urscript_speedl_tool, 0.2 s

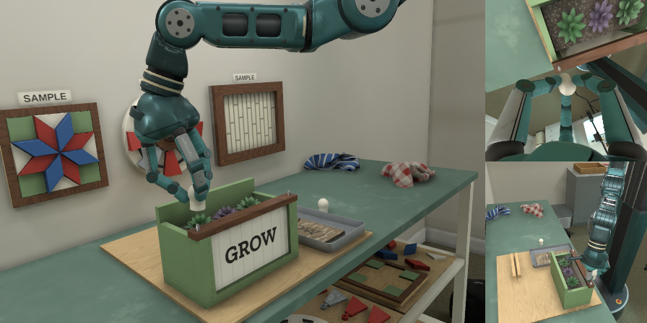R -86 152 532, 28 96 -1, 96 -28 -3, 23, tips 0 -17 152, 17 10 152, -20 11 152. Base. Camera 361, -1 21 98, 100 7 0

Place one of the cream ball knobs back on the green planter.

speedl(in_tool([-0.001, -0.010, 0.013, 0.00, 0.00, 0.00]), a=5)
rq_move(241)
set_thumb([0.000, 0.000, 0.000])
set_index([0.000, 0.000, 0.000])
set_middle([0.000, 0.000, 0.000])
set_base([0.000, 0.000, 0.00])
